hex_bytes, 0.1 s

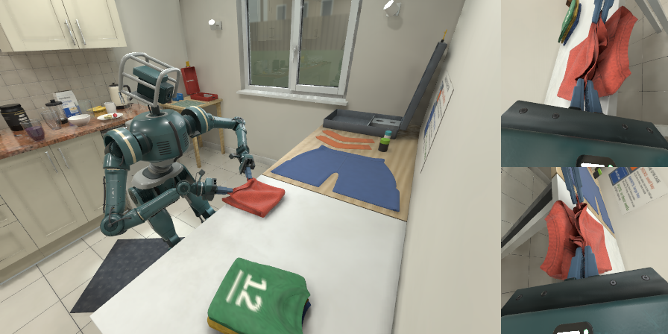R -118 610 856, 93 29 23, 34 -91 -24, 4. L -26 612 966, 18 31 -93, -35 91 24, 5. Base. Camera 1460, -2 49 87, 100 3 0

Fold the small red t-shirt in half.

7E07B77E479F7F97A7FFF81D84781686880485CEFD800800800
